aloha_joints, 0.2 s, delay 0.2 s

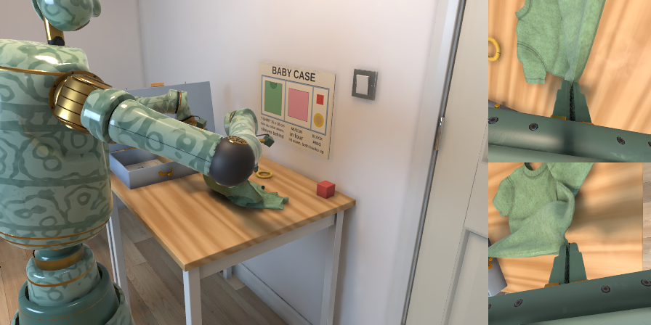R joints 71 55 -74 114 -128 80 34, 479 -188 127, 19 33 -92, 3 -94 -33, 3. L joints 66 24 -70 109 85 -109 19, 479 39 124, 27 -17 -95, -96 0 -28, 3. Torso joints 298. Base. Camera -121 -1056 592, 54 76 -36, 81 -58 0
[1.160, 0.423, -1.229, 1.904, 1.487, -1.901, 0.327, 0.03, 1.236, 0.962, -1.286, 1.987, -2.241, 1.392, 0.589, 0.03, 0.298, 0.000, 0.000, 0.000]

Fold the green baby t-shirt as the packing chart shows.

[1.099, 0.438, -1.292, 1.975, 1.435, -1.910, 0.404, 0.00, 1.144, 1.004, -1.313, 2.085, -2.324, 1.337, 0.680, 0.00, 0.298, 0.000, 0.000, 0.000]
